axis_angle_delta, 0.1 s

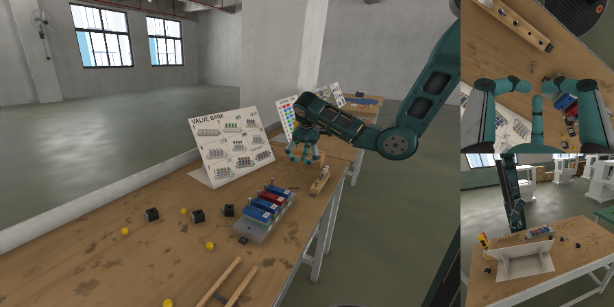R 415 -97 127, 2 0 -100, -3 100 0, 19, tips 0 -19 136, 15 8 135, -15 8 135. Base. Camera 224 733 493, 49 -79 -38, -85 -53 1

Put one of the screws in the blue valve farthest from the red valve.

position: 0.1 -0.7 -1.6; rotation: 0.01 0.05 1.00 21.0; gripper: 2.1; thumb: 0.0 0.1 0.1; index: 0.2 0.1 0.1; middle: -0.2 0.1 0.1
base: 0.0 0.0 0.0
